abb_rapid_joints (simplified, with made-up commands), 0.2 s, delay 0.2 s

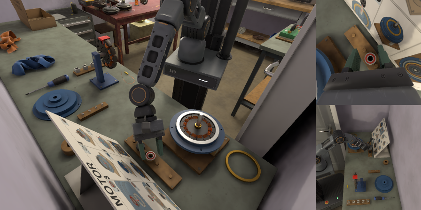R joints 1 52 88 84 29 63, 670 83 52, 52 48 -70, 67 -74 0, 47. Torso joints 493. Base. Camera 943 213 547, -67 -29 -68, -44 89 5
MoveAbsJ [0.8,52.2,88.3,84.2,29.2,63.4], v10, fine, tool0;
g_MoveTo 46.5;
Set_torso [493.3];
Set_base [0.0,0.0,0.0];

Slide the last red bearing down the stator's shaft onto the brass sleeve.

MoveAbsJ [0.8,54.1,88.2,87.1,28.4,60.2], v60, fine, tool0;
